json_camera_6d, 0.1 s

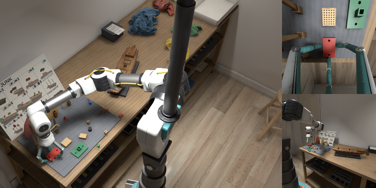R -466 320 1673, -4 65 76, 40 71 -58, 60, tips 0 -36 199, 31 18 199, -32 18 199. Base. Camera 1524, 5 -65 -76
{"arm": {"position": [-0.466, 0.320, 1.673], "rotation": [0.914, -0.283, 0.290, 0.403, 0.705, -0.583], "gripper": 0.060, "thumb": [0.000, -0.036, 0.199], "index": [0.031, 0.018, 0.199], "middle": [-0.032, 0.018, 0.199]}, "base": [0.000, 0.000, 0.000]}

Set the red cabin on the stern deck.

{"arm": {"position": [-0.466, 0.320, 1.673], "rotation": [0.914, -0.283, 0.290, 0.403, 0.706, -0.582], "gripper": 0.055, "thumb": [0.000, -0.033, 0.199], "index": [0.028, 0.016, 0.199], "middle": [-0.029, 0.017, 0.199]}, "base": [0.000, 0.000, 0.000]}
